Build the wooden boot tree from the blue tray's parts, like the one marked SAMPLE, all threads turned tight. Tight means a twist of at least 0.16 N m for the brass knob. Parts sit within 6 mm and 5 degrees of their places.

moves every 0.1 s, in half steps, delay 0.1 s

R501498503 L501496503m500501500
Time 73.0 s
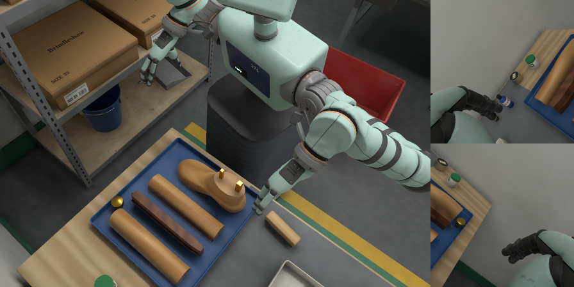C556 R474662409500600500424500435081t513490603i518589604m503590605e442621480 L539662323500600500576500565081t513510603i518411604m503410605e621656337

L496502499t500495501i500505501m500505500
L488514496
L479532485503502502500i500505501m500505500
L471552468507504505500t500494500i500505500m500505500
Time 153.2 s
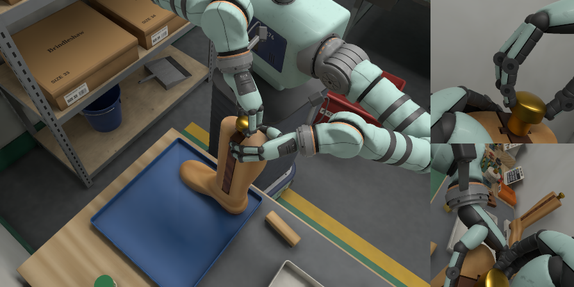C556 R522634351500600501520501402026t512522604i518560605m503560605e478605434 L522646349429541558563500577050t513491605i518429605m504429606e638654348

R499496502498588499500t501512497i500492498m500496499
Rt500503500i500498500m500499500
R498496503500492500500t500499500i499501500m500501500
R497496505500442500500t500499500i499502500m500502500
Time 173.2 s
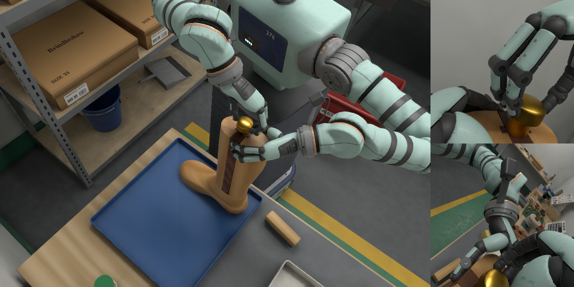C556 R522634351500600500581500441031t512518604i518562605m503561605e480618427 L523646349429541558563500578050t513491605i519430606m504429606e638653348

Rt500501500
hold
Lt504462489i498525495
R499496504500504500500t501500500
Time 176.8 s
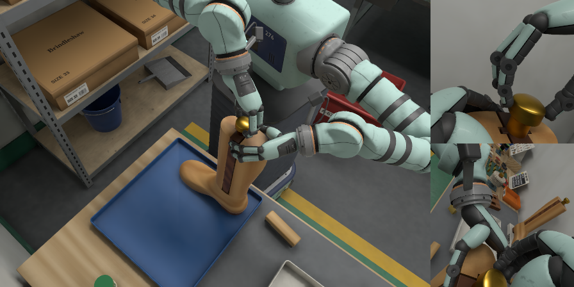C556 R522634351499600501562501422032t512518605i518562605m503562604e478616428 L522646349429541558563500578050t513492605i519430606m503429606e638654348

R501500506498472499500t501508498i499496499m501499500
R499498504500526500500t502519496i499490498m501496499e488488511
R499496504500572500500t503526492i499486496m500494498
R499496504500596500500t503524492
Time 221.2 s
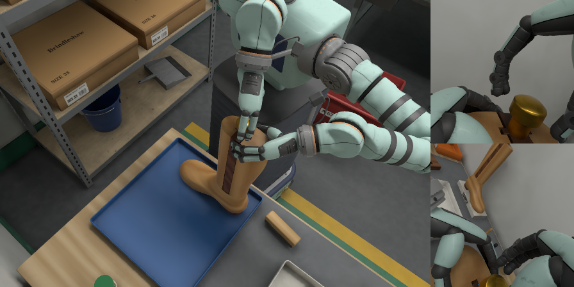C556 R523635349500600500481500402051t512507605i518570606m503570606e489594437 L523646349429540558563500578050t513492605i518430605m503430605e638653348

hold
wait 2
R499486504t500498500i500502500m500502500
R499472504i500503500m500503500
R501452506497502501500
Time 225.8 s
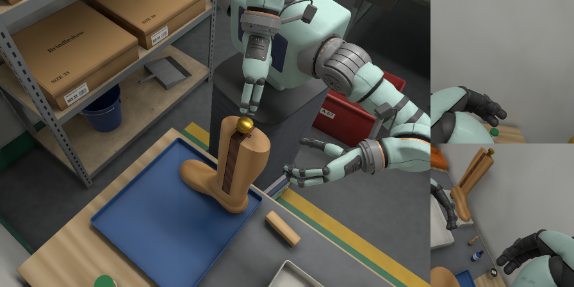C556 R523616350501600495476495403050t513508605i518571605m503570605e493589440 L546634331422537550554502584063t513499605i518424606m503423605e645664356

done
